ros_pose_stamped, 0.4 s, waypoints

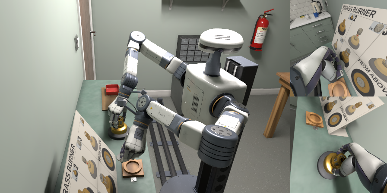R 478 -99 66, 0 0 -100, 76 65 0, 53, tips 15 13 124, 24 80 125, 6 80 126, -10 40 66, -21 39 59. L 541 218 138, 42 -12 -90, -27 -96 0, 3, tips 18 -33 106, 18 -58 108, 6 -45 63, -10 -43 56, -22 -42 51. Base. Camera 687 856 772, -29 -82 -49, -95 31 5
right_pose: {position: {x: 0.4777, y: -0.0985, z: 0.0664}, orientation: {x: 0.421, y: 0.907, z: 0.000, w: 0.003}}
right_gripper: {position: 0.0526}
right_thumb: {thumb_x: 0.0152, thumb_y: 0.0127, thumb_z: 0.1245}
right_index: {index_x: 0.0238, index_y: 0.0803, index_z: 0.1254}
right_middle: {middle_x: 0.0062, middle_y: 0.0804, middle_z: 0.1256}
right_ring: {ring_x: -0.0096, ring_y: 0.0401, ring_z: 0.0655}
right_little: {little_x: -0.0214, little_y: 0.0395, little_z: 0.0590}
left_pose: {position: {x: 0.5412, y: 0.2178, z: 0.1376}, orientation: {x: 0.965, y: -0.133, z: 0.223, w: 0.032}}
left_gripper: {position: 0.0032}
left_thumb: {thumb_x: 0.0180, thumb_y: -0.0334, thumb_z: 0.1064}
left_index: {index_x: 0.0183, index_y: -0.0580, index_z: 0.1079}
left_middle: {middle_x: 0.0064, middle_y: -0.0453, middle_z: 0.0634}
left_ring: {ring_x: -0.0100, ring_y: -0.0426, ring_z: 0.0563}
left_little: {little_x: -0.0219, little_y: -0.0418, little_z: 0.0511}
base: {forward: 0.0000, left: 0.0000, turn_left: 0.000}

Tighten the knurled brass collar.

right_pose: {position: {x: 0.4786, y: -0.0979, z: 0.0666}, orientation: {x: 0.428, y: 0.904, z: 0.000, w: 0.002}}
right_gripper: {position: 0.0437}
right_thumb: {thumb_x: 0.0152, thumb_y: 0.0177, thumb_z: 0.1245}
right_index: {index_x: 0.0238, index_y: 0.0753, index_z: 0.1254}
right_middle: {middle_x: 0.0062, middle_y: 0.0754, middle_z: 0.1256}
right_ring: {ring_x: -0.0097, ring_y: 0.0401, ring_z: 0.0656}
right_little: {little_x: -0.0213, little_y: 0.0395, little_z: 0.0587}
left_pose: {position: {x: 0.5407, y: 0.2180, z: 0.1382}, orientation: {x: 0.965, y: -0.133, z: 0.223, w: 0.032}}
left_gripper: {position: 0.0000}
left_thumb: {thumb_x: 0.0180, thumb_y: -0.0366, thumb_z: 0.1052}
left_index: {index_x: 0.0189, index_y: -0.0530, index_z: 0.1049}
left_middle: {middle_x: 0.0064, middle_y: -0.0454, middle_z: 0.0631}
left_ring: {ring_x: -0.0097, ring_y: -0.0422, ring_z: 0.0560}
left_little: {little_x: -0.0212, little_y: -0.0410, little_z: 0.0517}
base: {forward: 0.0000, left: -0.0001, turn_left: 0.000}
